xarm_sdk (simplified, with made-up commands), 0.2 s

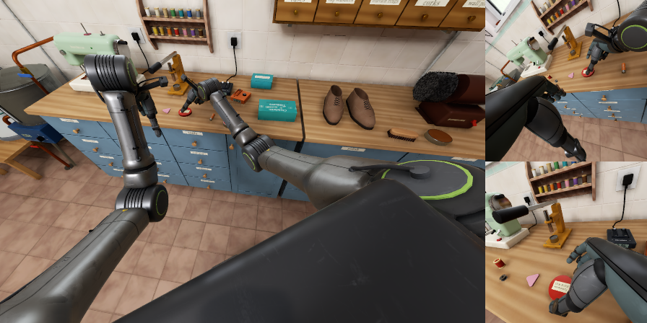R 928 -104 60, 36 60 -72, 86 -50 1, 63, tips 18 0 148, 18 109 149, 7 52 88, -12 48 78, -25 46 71. L 704 43 155, 0 0 -100, -100 0 0, 114, tips 18 13 147, 25 -124 148, 5 -124 149, -15 -125 145, -33 -123 122. Camera 125 -34 544, 55 -27 -79, -43 -90 0
right.set_servo_cartesian([927.7, -104.2, 59.6, 179.3, -44.3, 60.4])
right.set_gripper_position(465)
right.move_thumb(18.3, 0.4, 148.3)
right.move_index(18.0, 109.4, 149.1)
right.move_middle(7.3, 52.1, 88.4)
right.move_ring(-11.9, 47.7, 78.4)
right.move_little(-25.2, 46.3, 71.1)
left.set_servo_cartesian([703.5, 42.9, 155.0, 179.8, 0.0, -89.9])
left.set_gripper_position(850)
left.move_thumb(17.9, 12.6, 147.0)
left.move_index(25.1, -124.1, 148.4)
left.move_middle(4.8, -124.5, 149.1)
left.move_ring(-14.9, -125.3, 144.6)
left.move_little(-33.4, -122.9, 122.4)

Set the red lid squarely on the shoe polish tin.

right.set_servo_cartesian([932.3, -95.7, 32.6, 179.2, -44.4, 60.4])
right.set_gripper_position(442)
right.move_thumb(18.2, 2.5, 148.3)
right.move_index(18.0, 105.8, 149.1)
right.move_middle(7.3, 52.1, 88.5)
right.move_little(-25.5, 46.3, 71.3)
left.set_servo_cartesian([703.6, 43.0, 154.8, 179.9, 0.0, -89.9])
